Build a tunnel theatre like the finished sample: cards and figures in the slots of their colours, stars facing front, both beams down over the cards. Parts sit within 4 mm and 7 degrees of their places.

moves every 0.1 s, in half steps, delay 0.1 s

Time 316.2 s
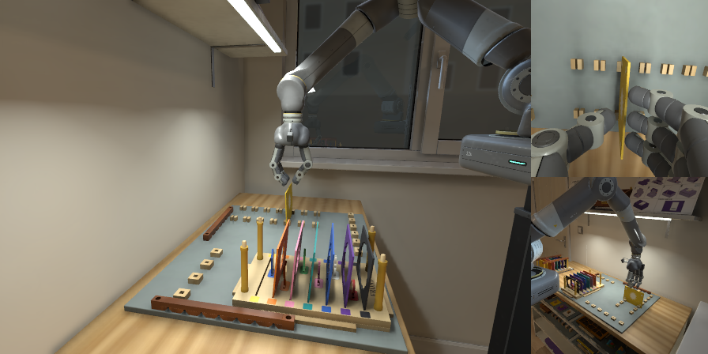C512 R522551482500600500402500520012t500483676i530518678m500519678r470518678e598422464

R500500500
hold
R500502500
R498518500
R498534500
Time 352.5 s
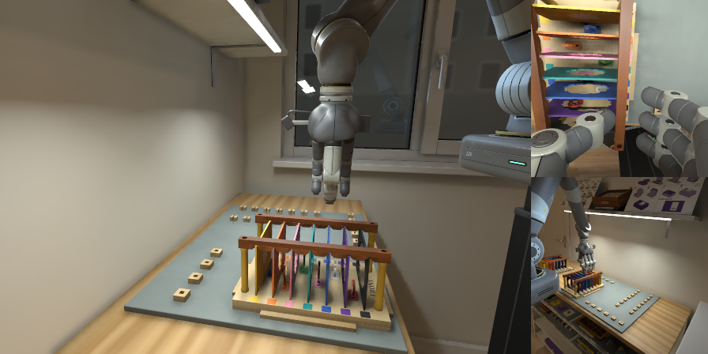C512 R538536395501600504521496598026t500483675i530533678m500533678r470533678e605398410

R527470496490498500500
R512488498494500499500
hold
R500500500
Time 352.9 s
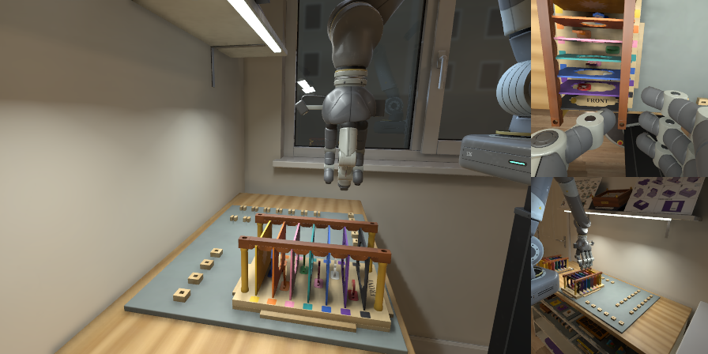C512 R541532394500600499520501598026t500483675i530533678m500533678r470533678e611395410

hold
hold
hold
hold
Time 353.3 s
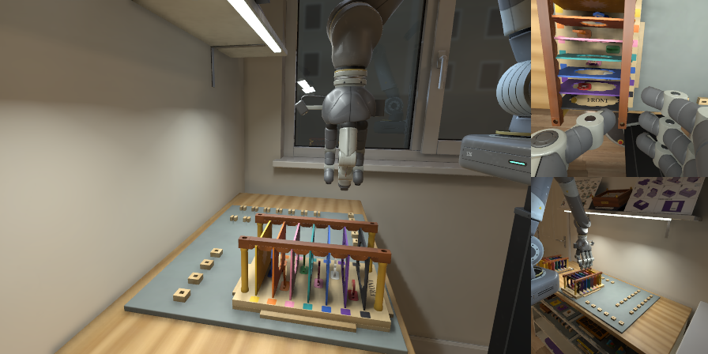C512 R541532394500600499520501598026t500483675i530533678m500533678r470533678e611395410

hold
hold
hold
hold
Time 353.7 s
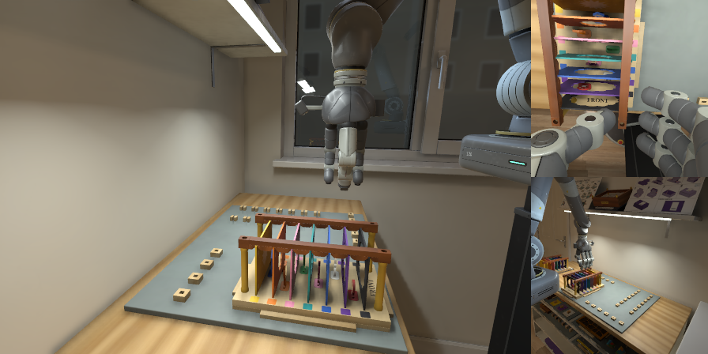C512 R541532394500600499520501598026t500483675i530533678m500533678r470533678e611395410

done
